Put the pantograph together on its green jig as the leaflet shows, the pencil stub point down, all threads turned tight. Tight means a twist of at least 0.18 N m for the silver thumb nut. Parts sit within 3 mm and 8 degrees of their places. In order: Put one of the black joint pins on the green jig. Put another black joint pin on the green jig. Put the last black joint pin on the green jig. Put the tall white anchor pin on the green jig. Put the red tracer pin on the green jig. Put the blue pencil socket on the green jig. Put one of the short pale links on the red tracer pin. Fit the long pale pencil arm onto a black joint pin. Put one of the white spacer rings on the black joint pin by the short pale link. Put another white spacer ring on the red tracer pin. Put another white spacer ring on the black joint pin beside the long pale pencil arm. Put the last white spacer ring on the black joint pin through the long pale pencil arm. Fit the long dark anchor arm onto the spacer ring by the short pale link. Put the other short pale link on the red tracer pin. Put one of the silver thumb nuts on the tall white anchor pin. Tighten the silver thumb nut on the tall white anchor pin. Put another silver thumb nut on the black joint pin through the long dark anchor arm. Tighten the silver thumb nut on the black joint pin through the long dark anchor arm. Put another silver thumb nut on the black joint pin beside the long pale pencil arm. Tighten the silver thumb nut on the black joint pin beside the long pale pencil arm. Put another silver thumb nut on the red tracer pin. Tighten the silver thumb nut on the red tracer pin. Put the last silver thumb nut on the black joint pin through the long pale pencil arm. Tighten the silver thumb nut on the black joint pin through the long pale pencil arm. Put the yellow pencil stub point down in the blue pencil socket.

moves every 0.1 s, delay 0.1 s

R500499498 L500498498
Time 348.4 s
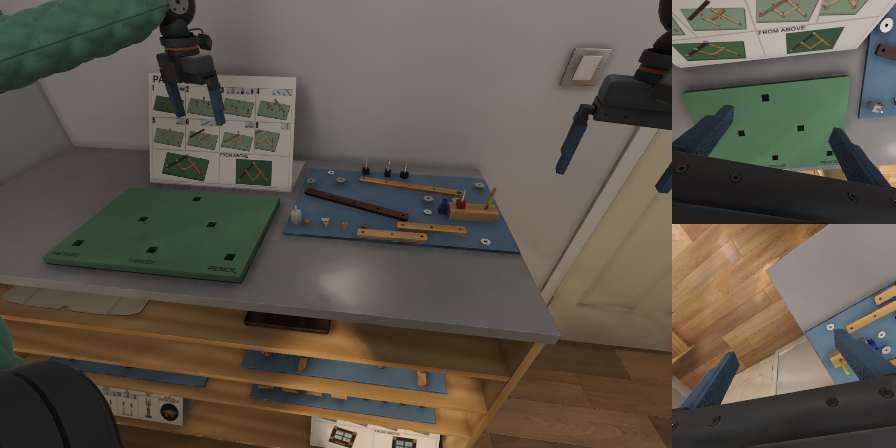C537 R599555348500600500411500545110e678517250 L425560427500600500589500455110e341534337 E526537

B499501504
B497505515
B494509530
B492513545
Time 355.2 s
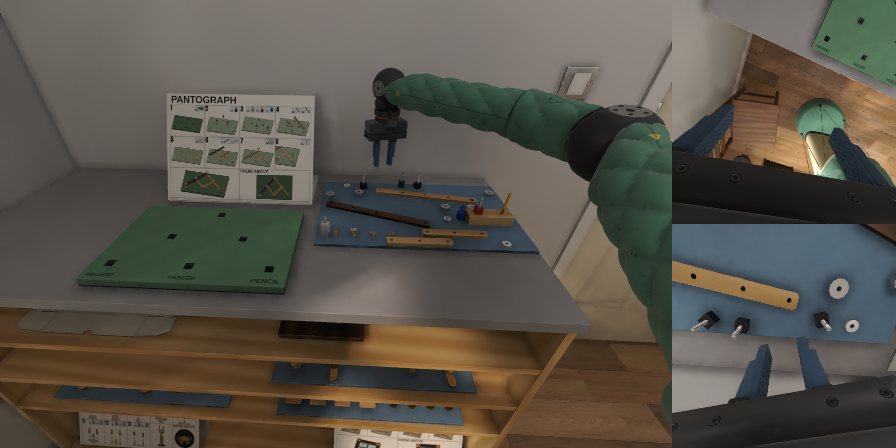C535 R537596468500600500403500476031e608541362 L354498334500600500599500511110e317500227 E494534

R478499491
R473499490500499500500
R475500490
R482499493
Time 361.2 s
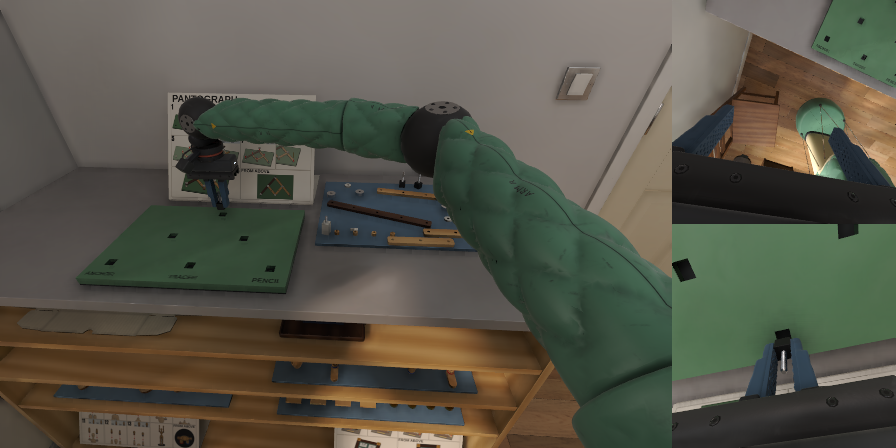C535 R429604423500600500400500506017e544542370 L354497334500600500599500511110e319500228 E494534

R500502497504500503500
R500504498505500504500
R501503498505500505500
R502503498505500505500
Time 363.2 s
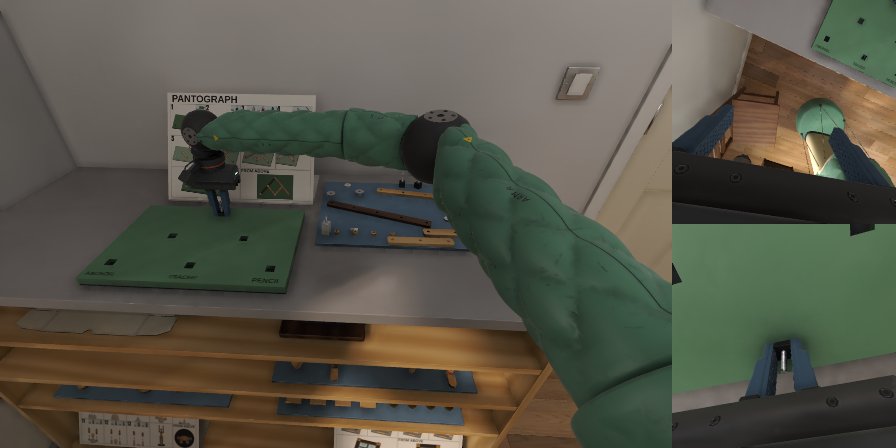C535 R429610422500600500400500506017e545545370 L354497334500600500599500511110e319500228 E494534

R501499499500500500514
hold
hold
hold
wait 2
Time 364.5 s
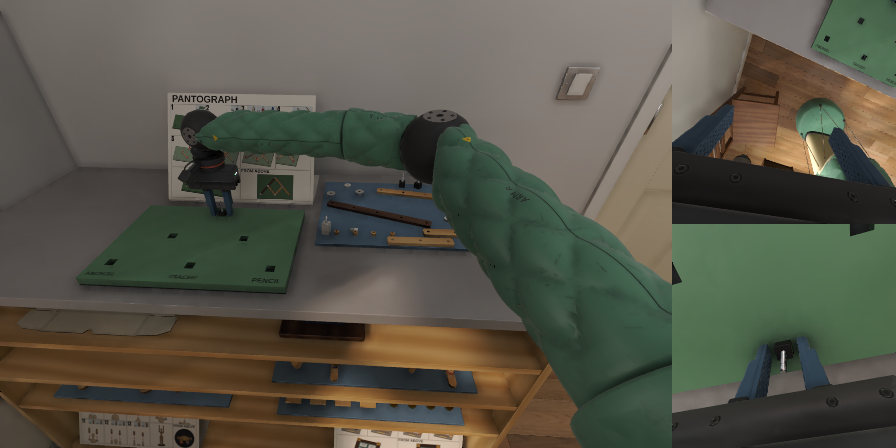C535 R429610422501600500400501506031e544545370 L354497334500600500599500511110e318500228 E494534

R503469499
R509465501
R516468503
R528476507500501500500
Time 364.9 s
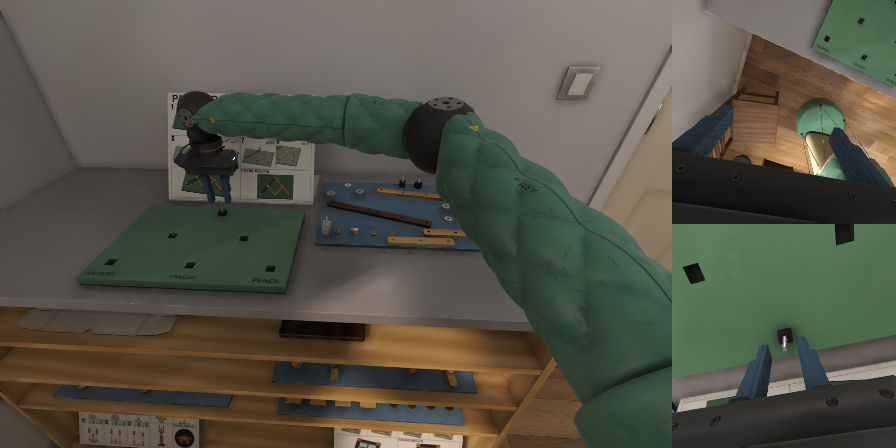C535 R431598423500600500400500506031e548538370 L354497334500600500599500511110e319500228 E494534

R538484509
R549491513500502501500
R553496514500502500500
R557498515500502500500
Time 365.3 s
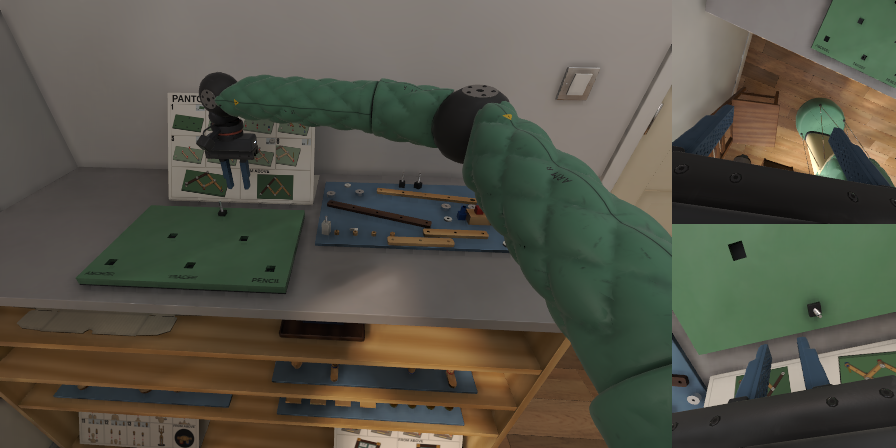C535 R444592426500600500400500507031e559536370 L354497334500600500599500511110e319500228 E494534

R555498514500502500500e535502499
R555498514500502500500e534502498
R555498515500502500500e533503497
R555499515499502500500e532505496
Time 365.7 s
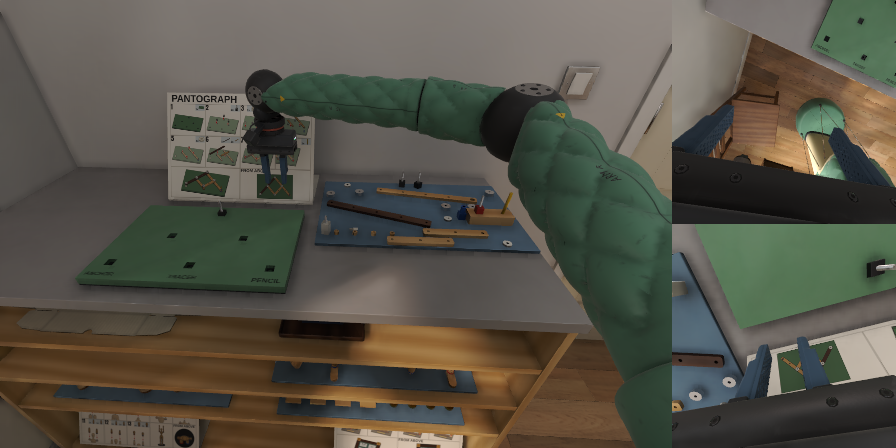C535 R467592433500600500401500510031e578535369 L354497334500600500599500511110e318500228 E494534

R555499516
R555499517500502500500
R555499518
R555498519500502500500
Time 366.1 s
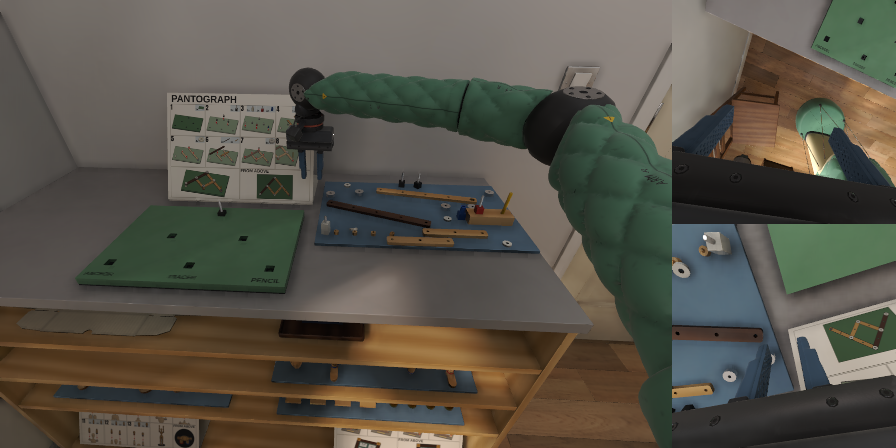C535 R489592439500600500401500513031e594536366 L354497334500600500599500511110e318500228 E494534

R555498521500502499500
R553499522500502499500
R553499522500502500500e516503495
R552499522
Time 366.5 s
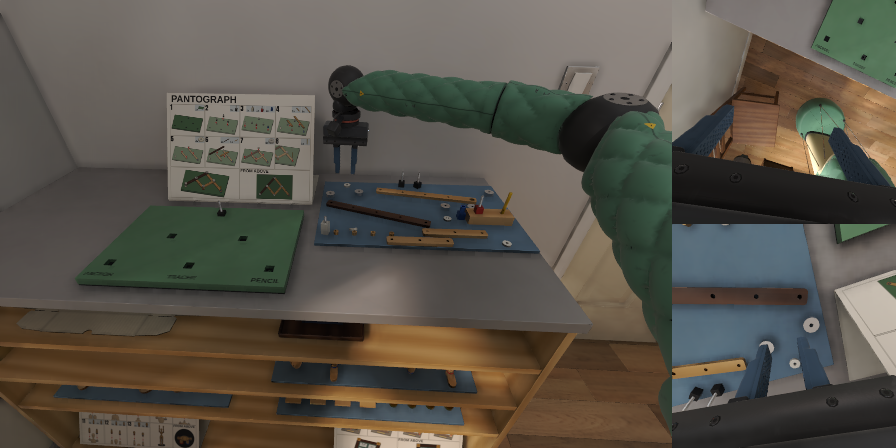C535 R514592449500600500401500516031e608538362 L354497334500600500599500511110e317500228 E494534

R554498522500502500500
R554499522
R554499522501502500500
R548501520501502500500
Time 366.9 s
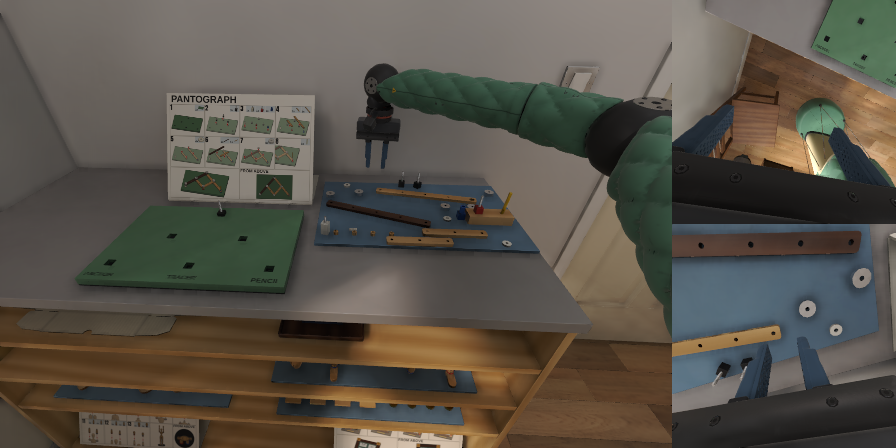C535 R533592458500600499402500518031e614538360 L354497334500600500599500511110e317500228 E494534

R542505517
R532509513500501499500
R523511509
R511510504
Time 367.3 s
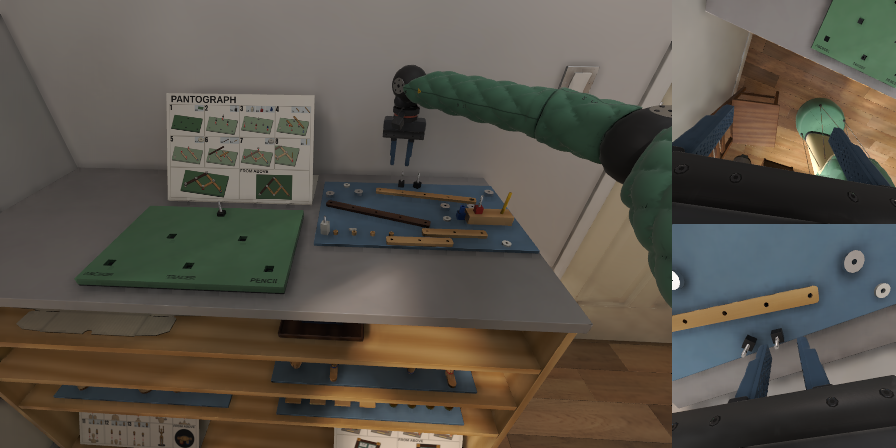C535 R550595465500600500402500520031e619541358 L353497334500600500599500511110e317500228 E494534

R505508500
R501504498
hold
R501499499
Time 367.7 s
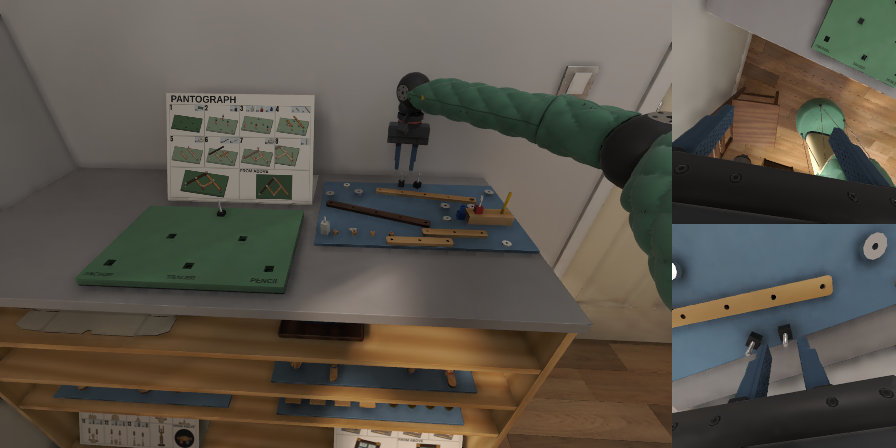C535 R553599466500600500402501520031e620543358 L353497334500600500599500511110e317500228 E494534

hold
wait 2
R501502499
R501506500
R501513500e491506504
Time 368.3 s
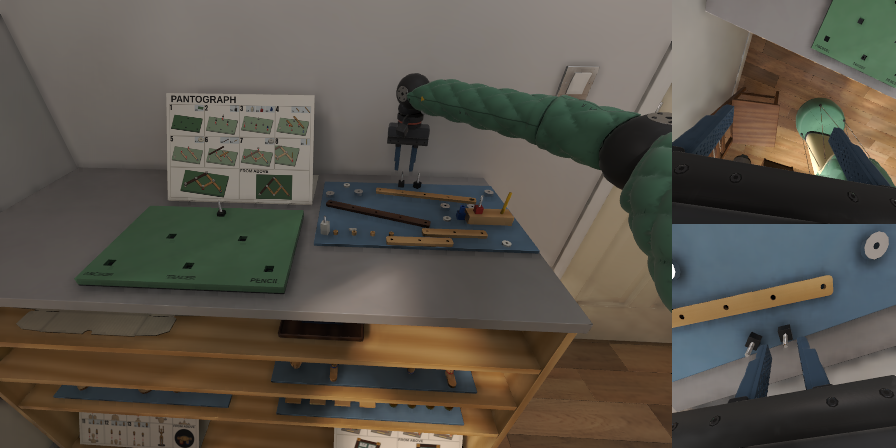C535 R553600466501600500402501520031e619543358 L353497334500600500599500511110e317500228 E494534

R501517500500499501500
R501519500
R501519499500499500500
R501514499
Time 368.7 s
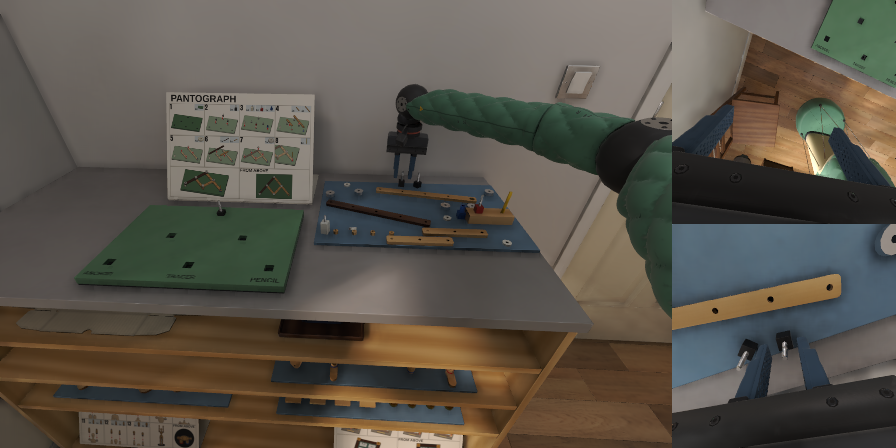C535 R553608467500600499402500519031e619546358 L353497334500600500599500511110e317500228 E494534

R500508499
R501503499
hold
hold
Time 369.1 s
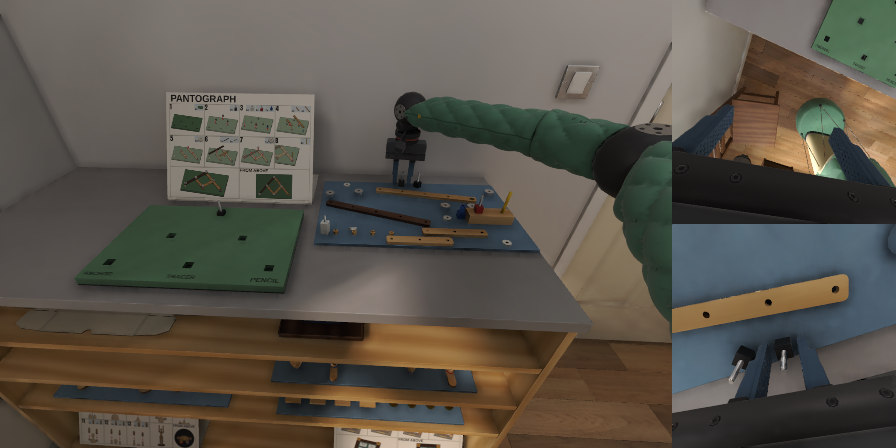C535 R553610467500600500402500519031e619547358 L353497334500600500599500511110e317500228 E494534

hold
R501498499500500500469
hold
hold
hold
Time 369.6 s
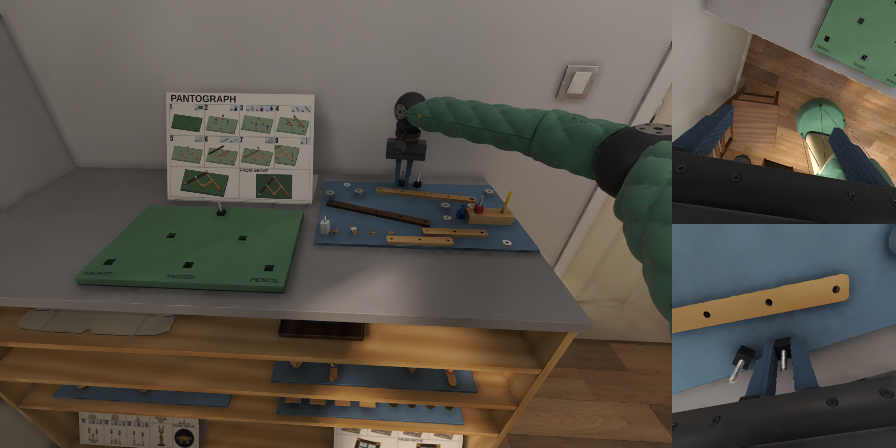C535 R553610467500600499402501519017e619547358 L353497334500600500599500511110e317500228 E494534

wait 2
R501494499
R501487499
R499478498
R496472497
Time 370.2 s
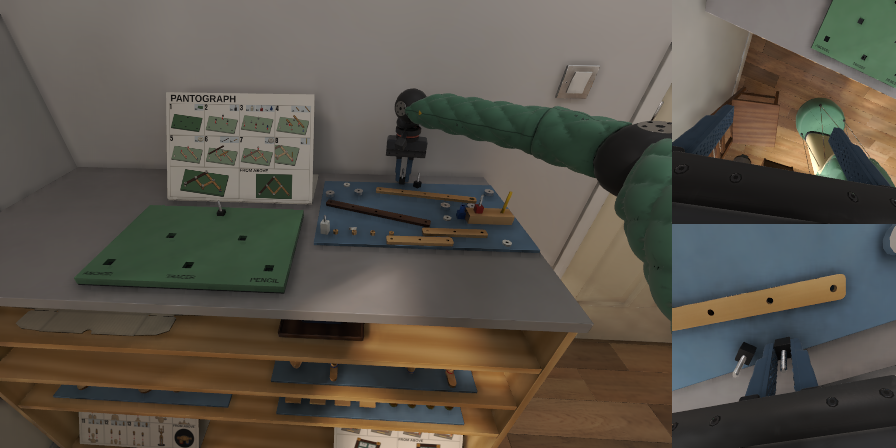C535 R553606467500600500402500519017e619545358 L353497334500600500599500511110e317500227 E494534

R488471493
R479474488
R468483481500499500500
R458491476
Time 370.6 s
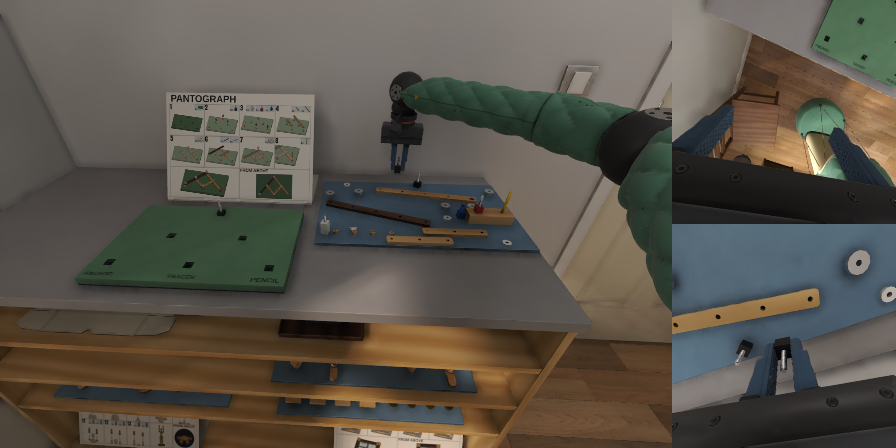C535 R546597464500600500402500519017e618541358 L353497334500600500599500511110e317500228 E494534

R452496473500498500500
R450498472e479499509
R450498472500499501500e478498509
R451498472500499501500e477500509
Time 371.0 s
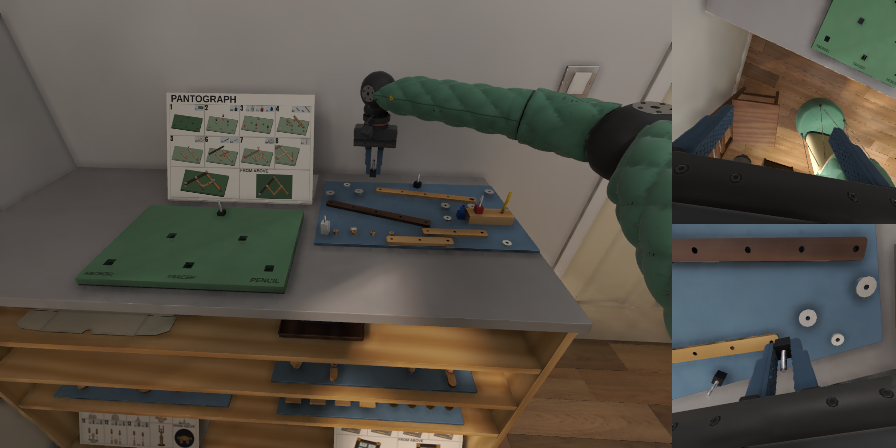C535 R523596451501600500401501517017e613539360 L353497334500600500599500511110e317500228 E494534

R450499472e473500510
R449499472500498500500
R449498472
R451499472499499501500
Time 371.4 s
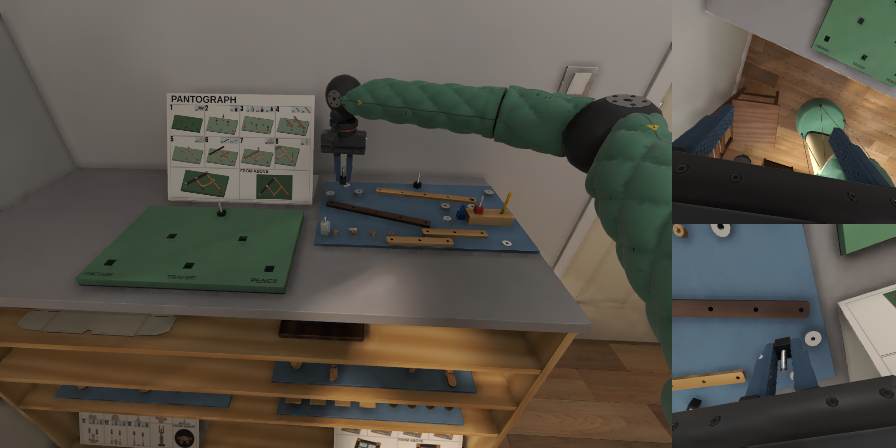C535 R505596442501600500401501514017e606538363 L354497334500600500599500511110e317500228 E494534

R450499472499499501500
R450499473
R449498473500498500500
R450498475e460500508
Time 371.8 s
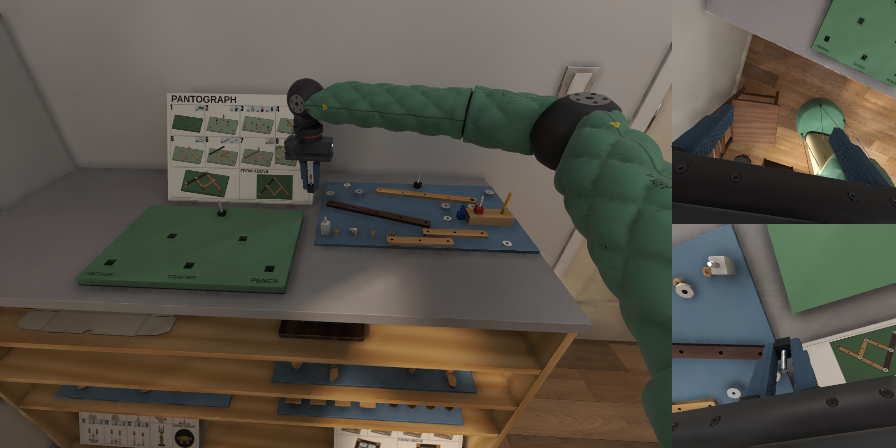C535 R481596430501600499401501513017e592538367 L354497334500600500599500511110e318500228 E494534

R447498476500498501500e455499508
R447498477
R448499477500499500500
R447499477501499500500
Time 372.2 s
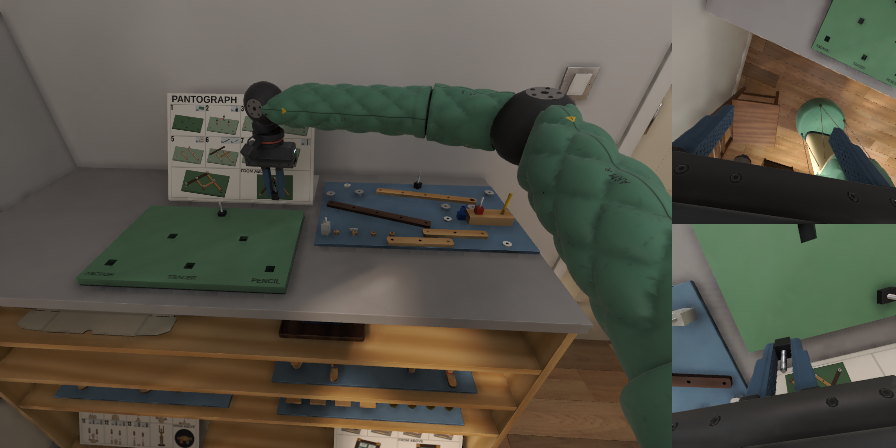C535 R461596421500600499401500511017e580536369 L354497334500600500599500511110e318500228 E494534

R448498478501498500500
R448498478
R448498478500499501500
R448498478500499501500
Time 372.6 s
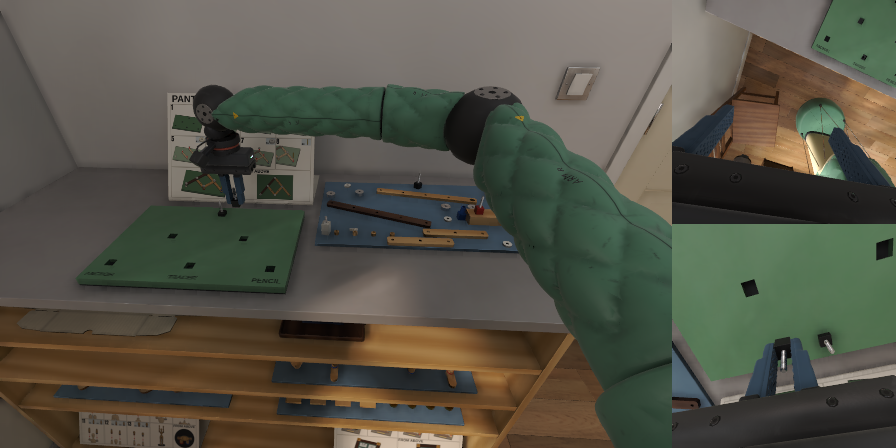C535 R439596413501600500400501509017e561537370 L354497334500600500599500511110e318500228 E494534

R448498478500498501500
R447499477e443503493
R452502479
R460506483501499500500
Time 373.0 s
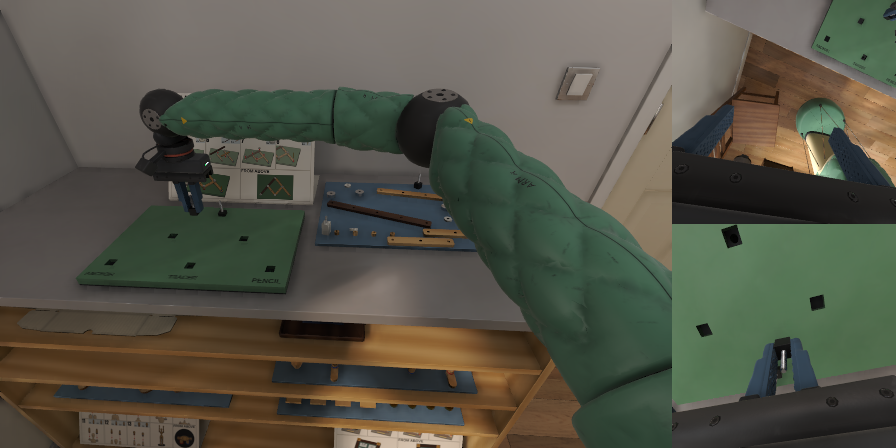C535 R417597404500600499400500507017e542537369 L354497334500600500599500511110e318500228 E494534

R472511488
R483513492
R493512496
R498509497
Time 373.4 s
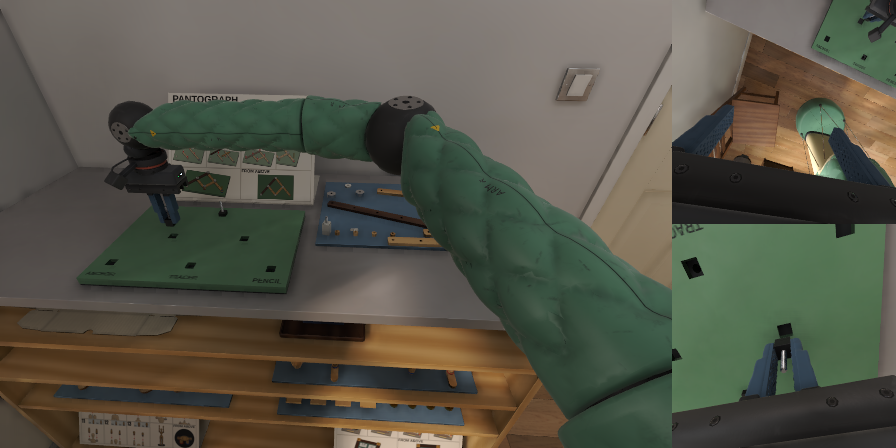C535 R406603400500600500400500506017e529540367 L355498335500600500599500511110e319499228 E494534

R501504499
hold
hold
hold
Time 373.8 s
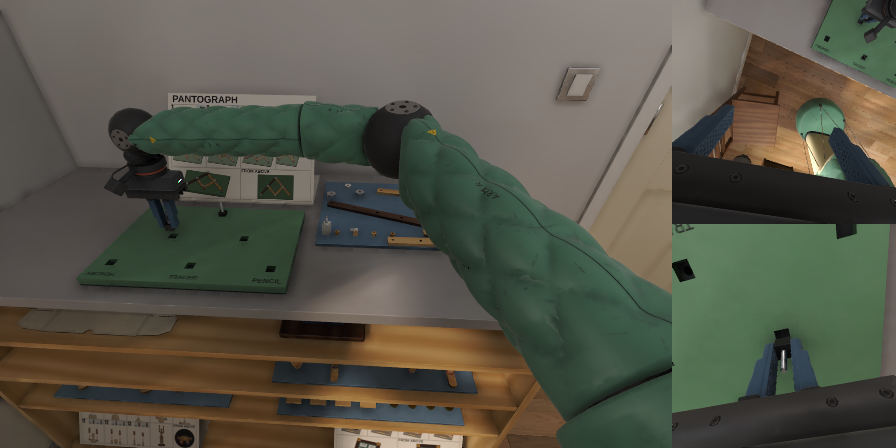C535 R406604400500600500400500506017e529541367 L355497334500600500599500511110e319500228 E494534

hold
R501500498502500502500 L502498499
R501502497504500504500
R501504497505500505500
R501503498505500505500
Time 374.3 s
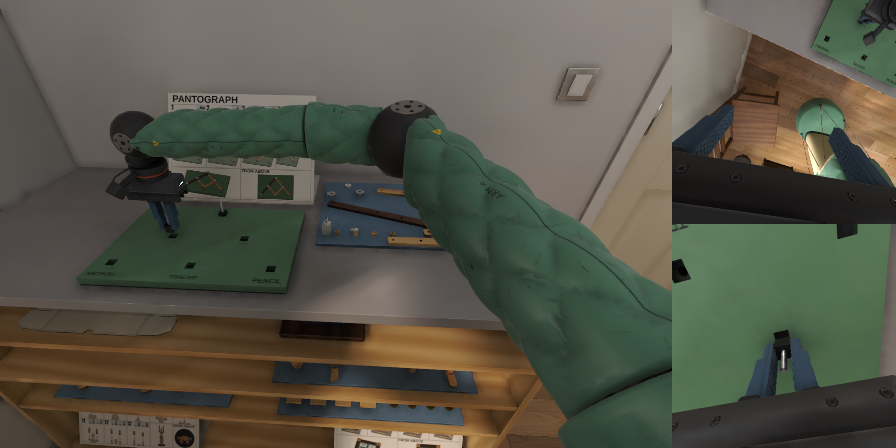C535 R406605399497600504400497506017e531541367 L355497334500600500599500511110e319499228 E494534

R501503499505500505500
R501503499505500505500
R501504498504500503500
R501503498
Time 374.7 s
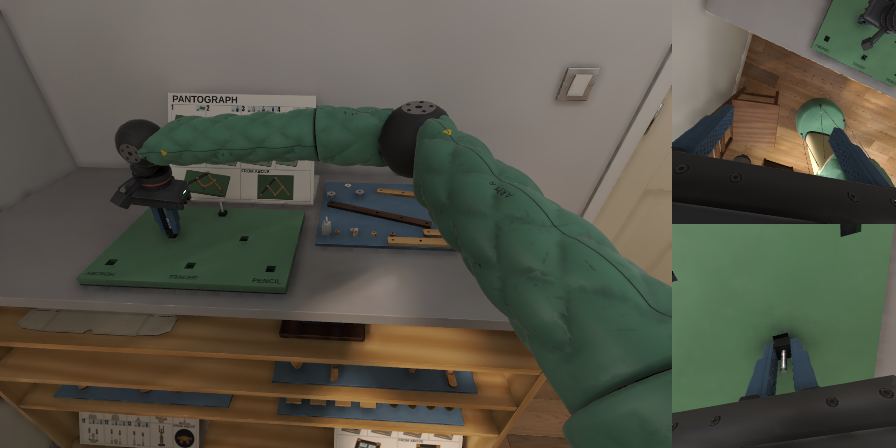C535 R406607399490599511401490506017e535541368 L355497334500600500599500511110e319500228 E494534

R502501498
R502500498
R502499498
R503500498
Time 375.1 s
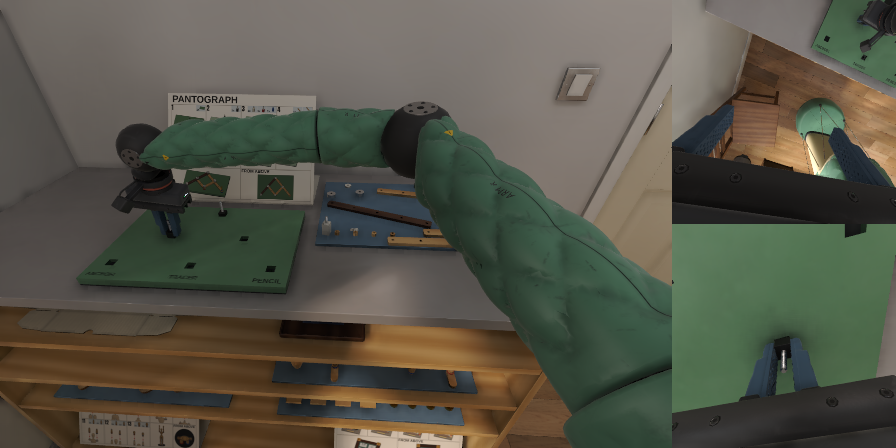C535 R406608399490599512401489506017e536542368 L355497334500600500599500511110e319500228 E494534

R502500498499500500500
R501500498498500499500
R501501499496500497500
R501502499494500495500
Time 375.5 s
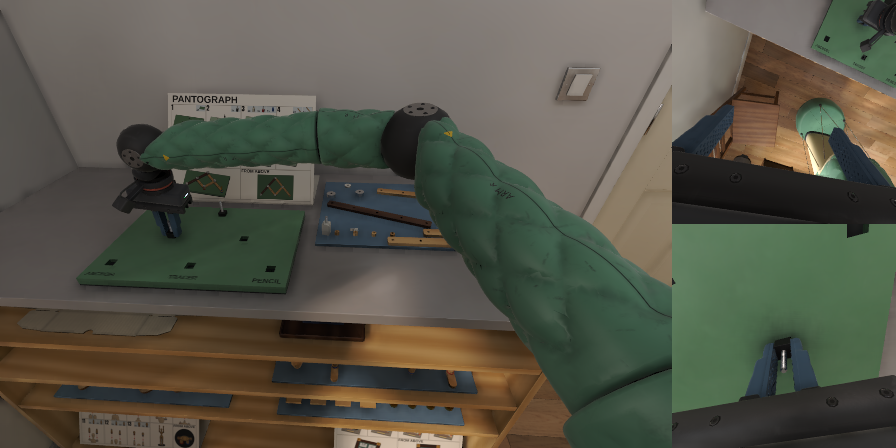C535 R406609399491599510401490506017e536542368 L355497334500600500599500511110e319500228 E494534

R500502499493500494500
R500502499494500494500
R500501499495500496500
hold
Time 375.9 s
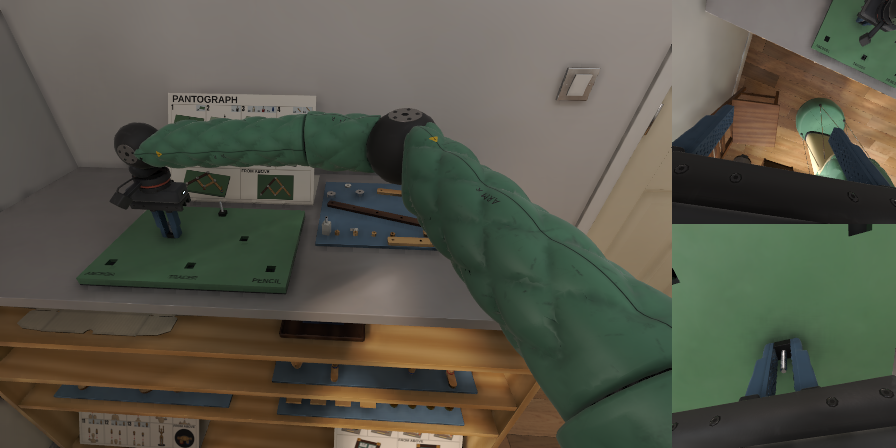C535 R406610399499600500400499506017e530544367 L355497334500600500599500511110e319500228 E494534

hold
R502499499500500500514
hold
R501499499
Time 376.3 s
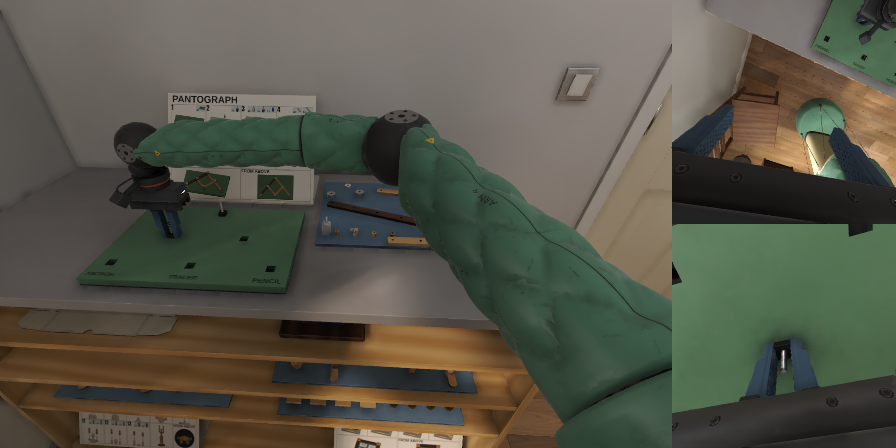C535 R406610399500600499400500506023e529544367 L355497334500600500599500511110e319500228 E494534

hold
hold
hold
R501493499
R501487499
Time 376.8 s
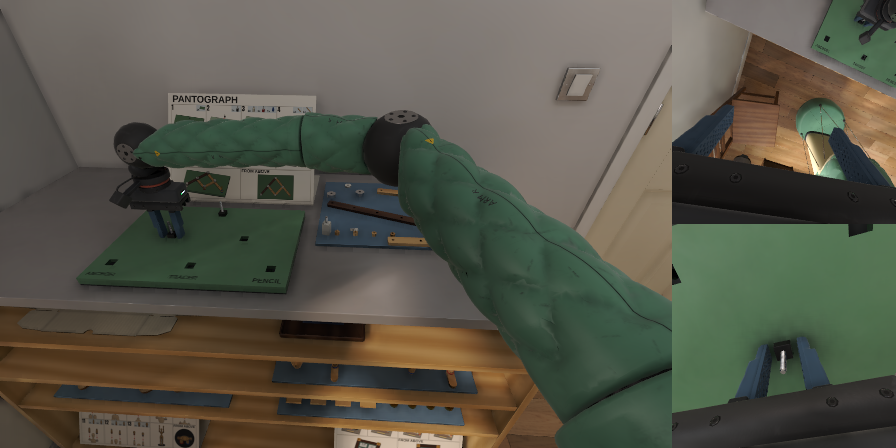C535 R406610399500600499400500506031e529544367 L355497334500600500599500511110e319500228 E494534

R501476499
R502468500
R507463502501501500500
R515466504501502500500
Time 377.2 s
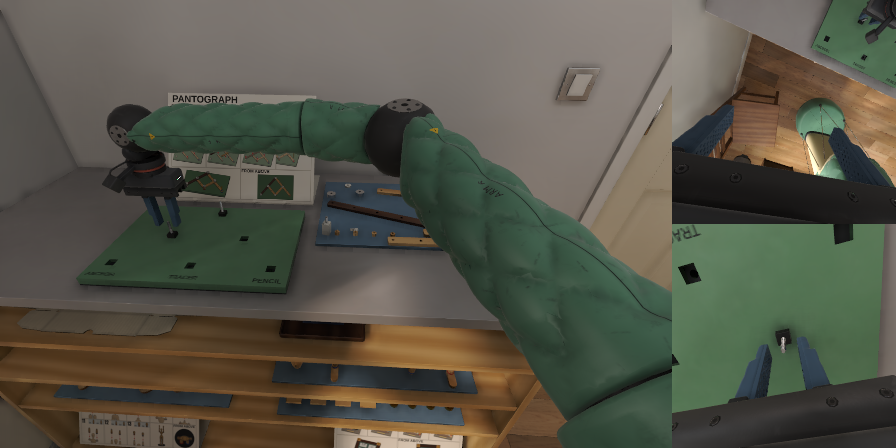C535 R406601399500600500400500506031e529540367 L355497334500600500599500511110e319500228 E494534

R527472509500504500500
R537482515499505500500
R548491520500506500500
R553496521500507500500e539498505
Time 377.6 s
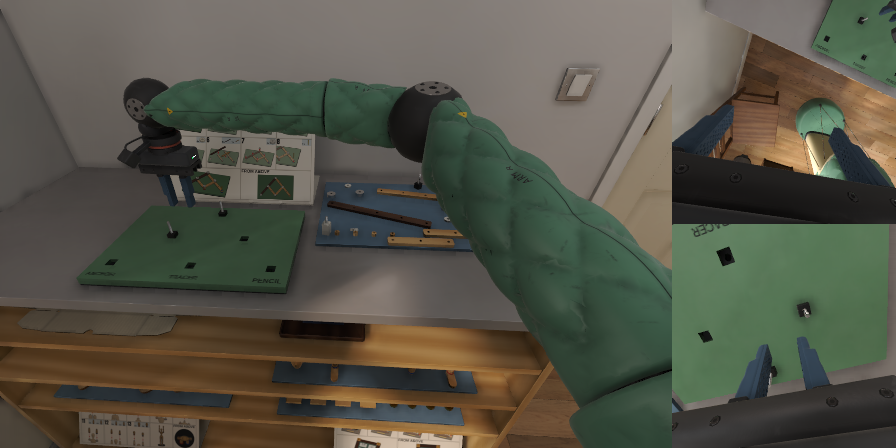C535 R418591404500600500401500512031e539534368 L355497335500600500599500511110e319499228 E494534

R556498522500508500500e541499504
R555498521500508500500
R555498521500508499500
R555498522500508499500
